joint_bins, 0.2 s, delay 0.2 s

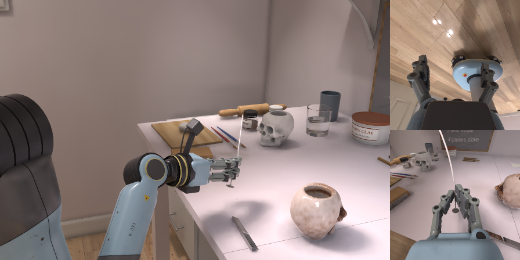R joints 8 10 133 -28 -61 -150, 544 -371 841, 87 -45 -20, -46 -89 2, 2. L joints 27 0 91 0 -115 0, 475 241 563, -13 0 -99, 0 -100 0, 104. Torso joints 243. Camera -248 -659 1222, 85 41 -33, 44 -90 0

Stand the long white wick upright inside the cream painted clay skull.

114 123 120 89 156 164 0 128 128 128 128 128 128 255 128
